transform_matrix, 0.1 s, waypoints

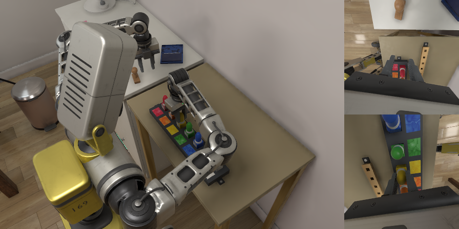R 393 107 74, 0 0 -100, -100 -6 0, 22. L 392 348 170, 0 0 -100, 97 -24 0, 37. Base. Camera 1 -517 962, 32 56 -76, 83 -55 -6
right matrix: 0.055 -0.998 0.001 0.393 -0.998 -0.055 0.000 0.107 0.000 -0.001 -1.000 0.074; gripper: 0.022
left matrix: 0.237 0.972 -0.003 0.392 0.972 -0.237 -0.002 0.348 -0.002 -0.002 -1.000 0.170; gripper: 0.037
base: 0.000 0.000 0.000

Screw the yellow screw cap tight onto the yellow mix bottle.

right gripper: 0.000
left matrix: 0.241 0.971 -0.003 0.392 0.971 -0.241 -0.002 0.347 -0.002 -0.003 -1.000 0.170
